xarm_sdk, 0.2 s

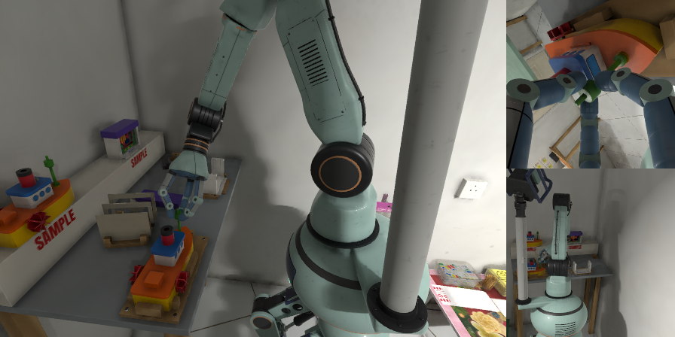R 321 53 115, 10 63 -77, -80 -40 -44, 12, tips 0 -13 145, 12 6 145, -14 7 145. Base. Camera 111 515 495, 8 -88 -46, -99 -11 5
arm.set_servo_cartesian([321.2, 52.7, 114.9, -150.3, 27.8, -48.4])
arm.set_gripper_position(74)
arm.move_thumb(0.0, -13.2, 145.4)
arm.move_index(11.6, 6.4, 144.7)
arm.move_middle(-14.5, 6.9, 145.4)
base.move(0.0, 0.0, 0.0)

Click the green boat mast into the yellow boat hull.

arm.set_servo_cartesian([321.2, 52.7, 108.5, -150.4, 27.8, -48.5])
arm.set_gripper_position(3)
arm.move_thumb(-1.0, 5.3, 134.9)
arm.move_index(-12.5, -4.9, 128.0)
arm.move_middle(14.9, -6.4, 124.5)
